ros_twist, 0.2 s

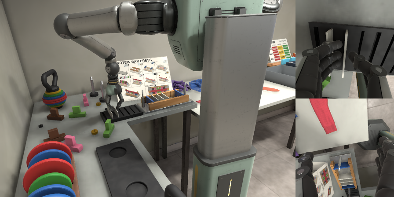R 454 -305 261, 1 0 -100, -100 -2 -1, 126, tips 0 -75 145, 23 74 147, 0 74 147, -23 74 147. L 413 371 58, -1 6 -100, 16 -99 -6, 13, tips 0 16 145, 23 -14 147, 0 -14 146, -23 -14 146. Base. Camera -644 432 548, 89 -22 -39, -26 -96 -4

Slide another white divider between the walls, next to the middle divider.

right_twist: {linear: {x: 0.000, y: 0.000, z: 0.000}, angular: {x: 0.00, y: 0.00, z: 0.00}}
right_gripper: {position: 0.126}
right_thumb: {thumb_x: 0.000, thumb_y: 0.000, thumb_z: 0.000}
right_index: {index_x: 0.000, index_y: 0.000, index_z: 0.000}
right_middle: {middle_x: 0.000, middle_y: 0.000, middle_z: 0.000}
right_ring: {ring_x: 0.000, ring_y: 0.000, ring_z: 0.000}
left_twist: {linear: {x: 0.000, y: 0.001, z: -0.017}, angular: {x: 0.00, y: 0.02, z: 0.00}}
left_gripper: {position: 0.013}
left_thumb: {thumb_x: 0.000, thumb_y: 0.000, thumb_z: 0.000}
left_index: {index_x: 0.000, index_y: 0.000, index_z: 0.000}
left_middle: {middle_x: 0.000, middle_y: 0.000, middle_z: 0.000}
left_ring: {ring_x: 0.000, ring_y: 0.000, ring_z: 0.000}
cmd_vel: {linear: {x: 0.000, y: 0.000}, angular: {z: 0.00}}
